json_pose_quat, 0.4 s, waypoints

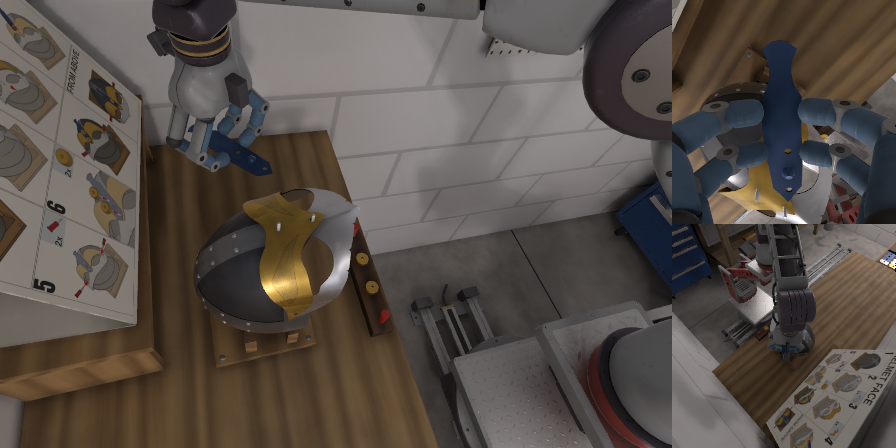R 807 -432 280, -7 1 -100, -77 -63 5, 23, tips 19 -21 130, 18 18 130, -18 20 131, -18 -21 131. Base. Camera 821 -40 702, -26 -49 -83, -95 26 15
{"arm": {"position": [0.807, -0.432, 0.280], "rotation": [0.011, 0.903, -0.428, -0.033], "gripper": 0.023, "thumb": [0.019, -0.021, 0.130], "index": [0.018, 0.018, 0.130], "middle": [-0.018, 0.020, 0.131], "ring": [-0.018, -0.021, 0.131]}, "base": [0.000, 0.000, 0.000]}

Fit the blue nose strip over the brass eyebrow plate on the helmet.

{"arm": {"position": [0.798, -0.394, 0.297], "rotation": [0.007, 0.966, -0.255, -0.049], "gripper": 0.008, "thumb": [0.019, -0.019, 0.129], "index": [0.018, 0.013, 0.128], "middle": [-0.018, 0.013, 0.128], "ring": [-0.018, -0.014, 0.128]}}
